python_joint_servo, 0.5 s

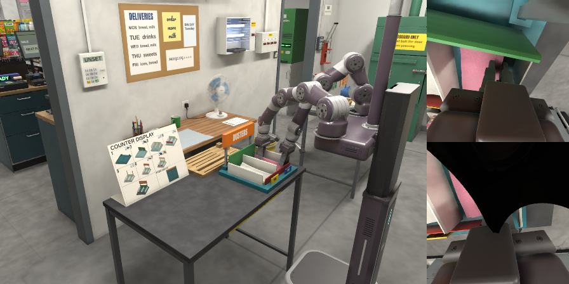R joints -30 23 93 47 -46 6 76, 374 -25 56, 23 5 -97, 1 -100 -5, 17. L joints -26 76 22 42 -5 41 30, 518 -24 52, 0 6 -100, 0 -100 -6, 15. Torso joints 854. Base. Camera -371 1444 832, 61 -70 -37, -76 -65 -1
right.servo_j([-0.529, 0.404, 1.619, 0.821, -0.805, 0.102, 1.321])
right.gripper.move(0.017)
left.servo_j([-0.460, 1.322, 0.382, 0.738, -0.080, 0.720, 0.522])
left.gripper.move(0.015)
torso.move(0.854)
base.move(0.000, 0.000, 0.000)

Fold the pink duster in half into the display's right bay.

right.servo_j([-0.528, 0.374, 1.613, 0.856, -0.799, 0.102, 1.314])
left.servo_j([-0.462, 1.295, 0.391, 0.756, -0.077, 0.718, 0.522])
left.gripper.move(0.018)
